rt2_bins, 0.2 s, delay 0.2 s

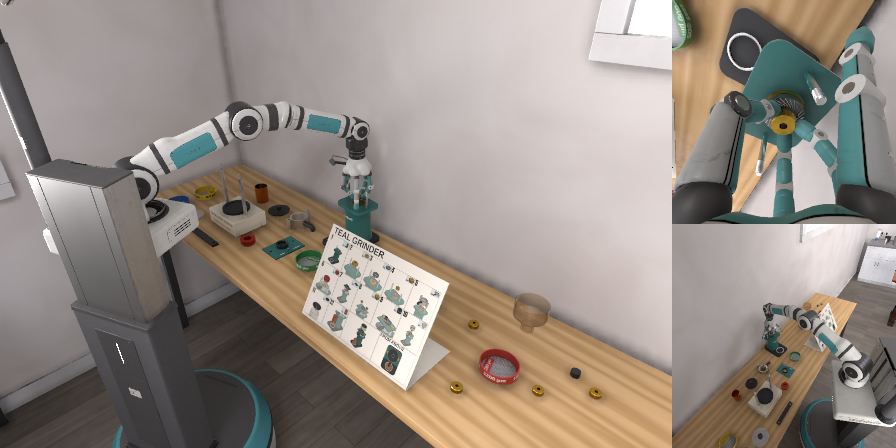R 630 -458 195, 0 0 -100, 58 -81 0, 25, tips 0 -20 145, 92 -30 145, 12 16 145, -11 17 145, -91 -30 145. Base. Camera -813 -1010 983, 79 35 -51, 39 -92 -4

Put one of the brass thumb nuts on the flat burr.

0 128 128 131 128 128 128 205 128 128 128 131 127 126 128 128 128 128 129 129 121 126 124 128 128 128
